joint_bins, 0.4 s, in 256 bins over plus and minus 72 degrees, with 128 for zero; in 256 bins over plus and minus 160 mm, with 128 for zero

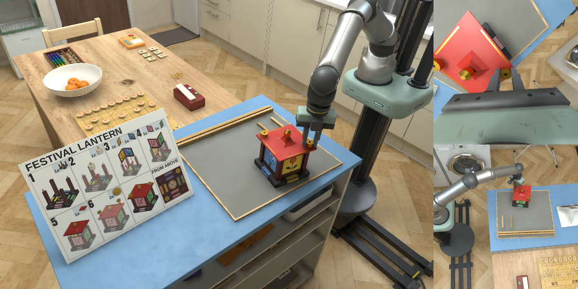R joints -8 50 19 63 -16 69 158, 670 195 159, 0 0 -100, -73 68 0, 23. Torso joints 576. Base. Camera 1401 706 858, -44 -62 -65, -82 58 1

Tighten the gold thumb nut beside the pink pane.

128 128 128 128 128 128 128 78 128 128 128 128
